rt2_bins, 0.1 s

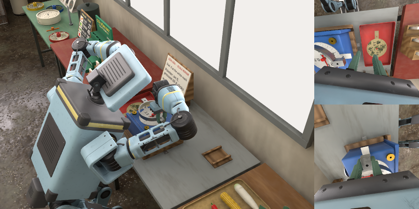R 443 -45 211, -1 1 -100, -100 1 1, 26. L 407 252 254, 1 0 -100, 32 95 0, 36. Base. Camera -245 -1228 1397, 38 68 -62, 86 -50 -2

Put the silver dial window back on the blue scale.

0 128 128 128 128 128 128 255 128 128 128 128 128 128 172 128 128 128
